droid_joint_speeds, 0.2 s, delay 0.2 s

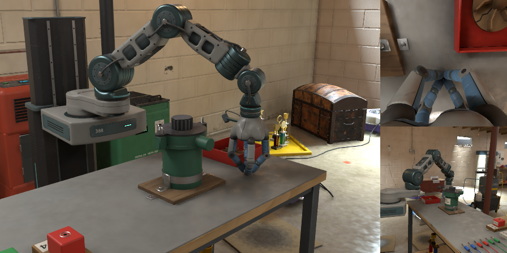R joints -4 -25 45 85 -1 49 -19, 618 236 25, 0 1 -100, 66 75 0, 7, tips 0 -13 155, 13 0 156, 0 13 156, -13 0 156. Torso joints 577. Base. Camera 1438 -670 486, -74 62 -27, 64 77 0

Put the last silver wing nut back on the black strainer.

[0.00, 0.02, -0.26, -0.03, -0.01, 0.29, -0.01, 1.00, 0.000, 0.000, 0.000, 0.000, 0.000, 0.000, 0.000, 0.000, 0.000, 0.000, 0.000, 0.000, 0.000, 0.000, 0.000, 0.00]
